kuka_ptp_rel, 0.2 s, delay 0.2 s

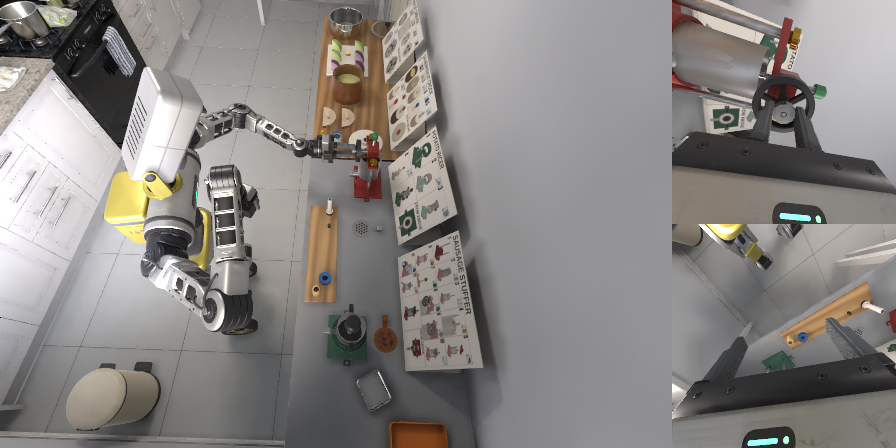R joints 121 40 -75 124 -50 103 -58, 260 -120 380, 0 1 -100, 50 87 1, 110. L joints 51 53 -65 96 -30 -30 12, 644 248 235, 99 -16 -1, 2 5 100, 28. Torso joints 471. Base. Camera 436 -575 1161, 9 47 -88, 99 -14 3

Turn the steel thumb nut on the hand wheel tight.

L: PTP_REL {A1 5.13, A2 0.53, A3 -7.03, A4 -0.05, A5 -1.36, A6 -1.84, A7 -20.32}
L: GRIP(0.2)
